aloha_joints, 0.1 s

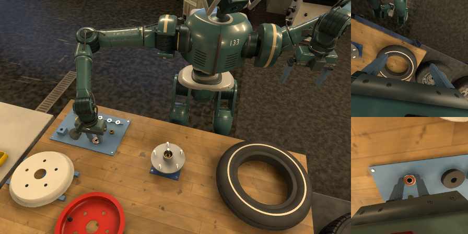R joints 97 79 -115 94 -89 72 19, 407 -477 24, 0 1 -100, -8 -100 -1, 31. L joints -2 129 34 115 -42 96 -139, 309 280 362, 0 0 -100, 0 100 0, 110. Torso joints 399. Base. Camera 981 -126 894, -65 -2 -76, -8 100 5
[-0.041, 2.247, 0.595, 2.012, -0.736, 1.668, -2.429, 1.00, 1.686, 1.384, -1.999, 1.639, -1.561, 1.252, 0.323, 0.28, 0.399, 0.000, 0.000, 0.000]

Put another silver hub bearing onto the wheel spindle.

[-0.040, 2.245, 0.595, 2.013, -0.737, 1.669, -2.429, 1.00, 1.724, 1.395, -1.967, 1.670, -1.559, 1.321, 0.343, 0.00, 0.399, 0.000, 0.000, 0.000]
